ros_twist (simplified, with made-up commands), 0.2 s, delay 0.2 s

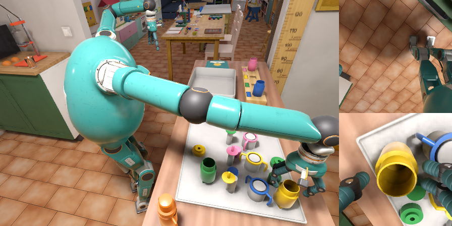R 431 -701 928, 0 0 -100, -60 80 -1, 62, tips 0 -40 145, 12 39 147, -12 39 146. L 329 330 1098, 0 -1 -100, 0 -100 1, 126, tips 0 75 145, 12 -74 147, -12 -74 147. Base. Camera 1 -866 1475, 25 75 -61, 93 -36 -6

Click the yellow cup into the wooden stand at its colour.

right_twist: {linear: {x: 0.000, y: 0.001, z: -0.003}, angular: {x: 0.00, y: 0.00, z: 0.00}}
right_gripper: {position: 0.061}
right_thumb: {thumb_x: 0.000, thumb_y: 0.007, thumb_z: -0.001}
right_index: {index_x: 0.000, index_y: -0.007, index_z: 0.001}
right_middle: {middle_x: 0.000, middle_y: -0.008, middle_z: -0.001}
left_twist: {linear: {x: 0.000, y: 0.000, z: 0.000}, angular: {x: 0.00, y: 0.00, z: 0.00}}
left_gripper: {position: 0.126}
left_thumb: {thumb_x: 0.000, thumb_y: 0.000, thumb_z: 0.000}
left_index: {index_x: 0.000, index_y: 0.000, index_z: 0.000}
left_middle: {middle_x: 0.000, middle_y: 0.000, middle_z: 0.000}
cmd_vel: {linear: {x: 0.000, y: 0.000}, angular: {z: 0.00}}
